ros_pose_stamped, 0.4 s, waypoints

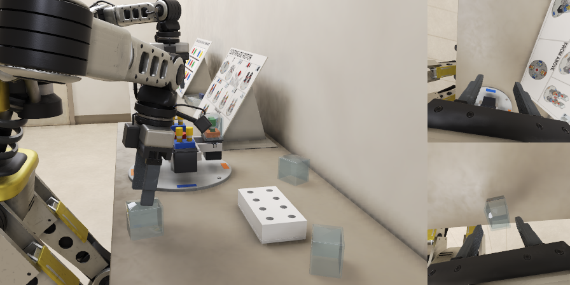R 239 -261 81, -19 -3 -98, 16 -99 0, 65. L 343 289 181, 0 -1 -100, 100 0 0, 60. Base. Camera 225 -960 367, 19 94 -28, 98 -20 0
right_pose: {position: {x: 0.2390, y: -0.2608, z: 0.0812}, orientation: {x: 0.992, y: 0.083, z: -0.098, w: 0.006}}
right_gripper: {position: 0.0646}
left_pose: {position: {x: 0.3432, y: 0.2893, z: 0.1810}, orientation: {x: 0.707, y: 0.707, z: -0.003, w: 0.004}}
left_gripper: {position: 0.0602}
base: {forward: 0.0000, left: 0.0000, turn_left: 0.000}

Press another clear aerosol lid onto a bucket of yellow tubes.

right_pose: {position: {x: 0.2399, y: -0.2609, z: 0.0819}, orientation: {x: 0.992, y: 0.081, z: -0.098, w: 0.006}}
left_pose: {position: {x: 0.3294, y: 0.3328, z: 0.1730}, orientation: {x: 0.708, y: 0.706, z: 0.000, w: -0.002}}
base: {forward: 0.0002, left: 0.0000, turn_left: 0.000}
